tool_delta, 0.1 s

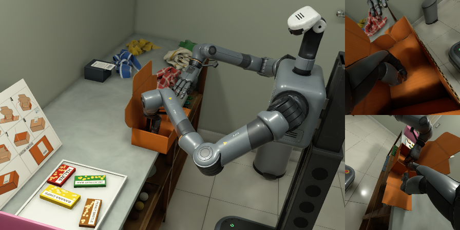R 162 830 1615, -4 100 -5, -51 -7 -85, 51, tips 34 81 91, 33 143 96, 6 153 101, -22 146 95. L 15 905 1349, -3 99 -16, -13 -16 -98, 0, tips 16 -41 123, 24 -52 123, 6 -50 124, -13 -51 121. Base. Camera 1723, 5 51 86, 99 -11 0

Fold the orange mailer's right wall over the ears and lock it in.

R534466529489496506501t500500500i500500500m500499501r500500500 L500502508499500500501t500498499i500497502m500500500r500500500 B500500500
